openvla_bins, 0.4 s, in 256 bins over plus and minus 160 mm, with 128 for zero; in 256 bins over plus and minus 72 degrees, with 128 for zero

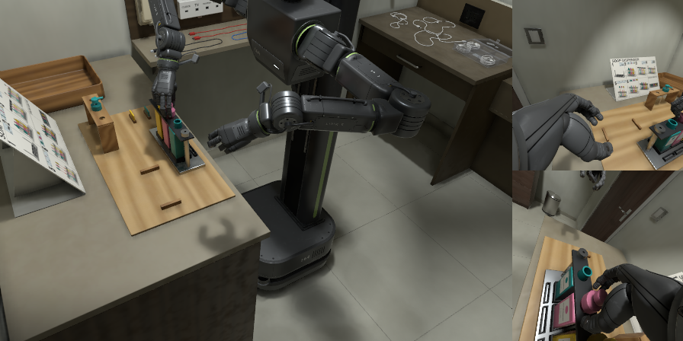R -266 -193 1301, -5 74 67, -14 65 -74, 44, tips 12 11 105, 20 67 105, 5 68 106, -8 34 55, -18 33 50. L -85 -80 1047, -37 18 91, 85 -32 41, 36, tips 12 -15 104, 20 -63 106, 5 -63 106, -9 -34 56, -18 -33 50. Base. Camera 1698, 4 -75 -66

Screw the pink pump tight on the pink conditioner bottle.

128 128 127 128 121 122 142 128 128 128 128 128 128 128 128 128 128 128 129 128 128 128 128 128 128 128 128 128 113 128 128 128 128 128 128 128 128 128 128 128 128 128 128 128 128 128 128
